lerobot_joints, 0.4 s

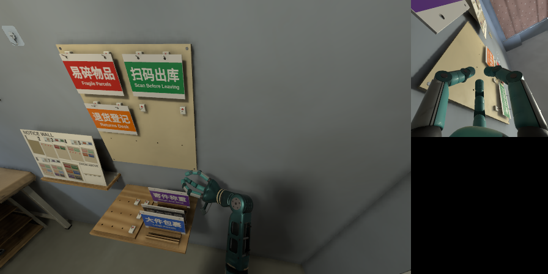R joints -74 19 109 53 -85 -70, -18 493 259, -87 45 21, -2 -45 89, 21, tips 0 -19 152, 16 9 152, -16 9 153. Torso joints 594. Base. Head 86 33. Camera 36 89 734, 6 84 -54, 100 -7 0
{"j1.pos": -74.2, "j2.pos": 18.6, "j3.pos": 109.3, "j4.pos": 53.4, "j5.pos": -84.7, "j6.pos": -70.5, "grip.pos": 14, "thumb_x.pos": 0.0, "thumb_y.pos": -18.5, "thumb_z.pos": 152.4, "index_x.pos": 16.4, "index_y.pos": 9.5, "index_z.pos": 152.3, "middle_x.pos": -16.0, "middle_y.pos": 9.3, "middle_z.pos": 152.6, "t1.pos": 594.1, "forward.pos": 0.0, "left.pos": 0.0, "turn_left.pos": 0.0, "pan.pos": 86.0, "tilt.pos": 33.0}

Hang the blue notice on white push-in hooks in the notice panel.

{"j1.pos": -65.3, "j2.pos": 12.1, "j3.pos": 96.8, "j4.pos": 65.0, "j5.pos": -84.1, "j6.pos": -93.0, "grip.pos": 14, "thumb_x.pos": 0.0, "thumb_y.pos": -18.9, "thumb_z.pos": 152.4, "index_x.pos": 16.6, "index_y.pos": 9.5, "index_z.pos": 152.6, "middle_x.pos": -16.4, "middle_y.pos": 9.7, "middle_z.pos": 151.9, "t1.pos": 594.1, "forward.pos": 0.0, "left.pos": 0.0, "turn_left.pos": 0.0, "pan.pos": 86.0, "tilt.pos": 33.0}
